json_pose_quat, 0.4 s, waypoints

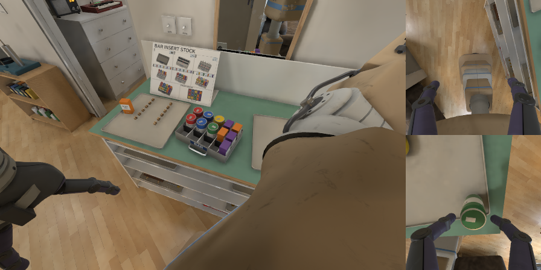R -121 -652 94, -4 14 -99, -97 -24 0, 66, tips 0 -42 146, 0 41 147. L 283 24 310, 0 0 -100, 0 -100 0, 126, tips 0 75 146, 0 -74 147. Base. Head -50 48. Camera 69 -64 609, 43 -51 -75, -77 -64 0
{"right": {"position": [-0.121, -0.652, 0.094], "rotation": [0.042, -0.784, 0.617, 0.056], "gripper": 0.066, "thumb": [0.000, -0.042, 0.146], "index": [0.000, 0.041, 0.147]}, "left": {"position": [0.283, 0.024, 0.310], "rotation": [0.001, -1.000, 0.000, 0.001], "gripper": 0.126, "thumb": [0.000, 0.075, 0.146], "index": [0.000, -0.074, 0.147]}, "base": [0.000, 0.000, 0.000], "head": [-0.872, 0.838]}

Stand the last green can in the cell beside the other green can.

{"right": {"position": [-0.122, -0.651, 0.087], "rotation": [0.041, -0.784, 0.617, 0.056], "gripper": 0.036, "thumb": [0.000, -0.026, 0.144], "index": [0.000, 0.022, 0.144]}, "left": {"position": [0.282, 0.024, 0.310]}}
